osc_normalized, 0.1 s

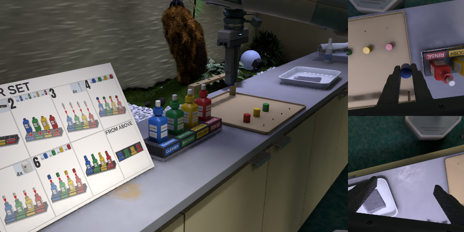R 481 -261 309, 0 0 -100, 14 99 0, 128. L 500 328 163, 0 -1 -100, -25 97 -1, 23. Base. Camera -354 1265 458, 74 -60 -32, -63 -78 1

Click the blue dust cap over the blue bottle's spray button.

[0.000, 0.000, 0.000, 0.000, 0.000, 0.000, -1.00, -0.018, 0.144, 0.027, 0.000, 0.000, 0.000, 1.00, 0.000, 0.000, 0.000]
